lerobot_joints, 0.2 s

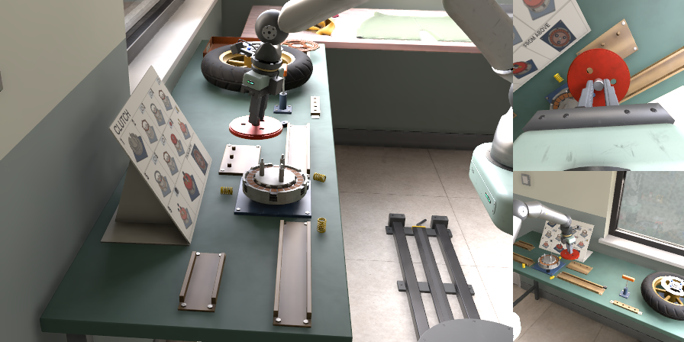R joints -12 39 -19 82 10 52 20, 668 -31 146, 15 -9 -98, -47 -88 1, 19. Torso joints 487. Base. Camera 586 1380 700, 5 -90 -44, -100 -6 2
{"j1.pos": -11.5, "j2.pos": 39.4, "j3.pos": -19.5, "j4.pos": 81.9, "j5.pos": 9.6, "j6.pos": 51.8, "j7.pos": 19.9, "grip.pos": 17, "t1.pos": 486.9, "forward.pos": 0.0, "left.pos": 0.0, "turn_left.pos": 0.0}

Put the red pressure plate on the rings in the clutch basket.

{"j1.pos": -18.3, "j2.pos": 36.5, "j3.pos": -20.5, "j4.pos": 86.9, "j5.pos": 8.2, "j6.pos": 50.3, "j7.pos": 26.8, "grip.pos": 10, "t1.pos": 486.9, "forward.pos": 0.0, "left.pos": 0.2, "turn_left.pos": 0.0}
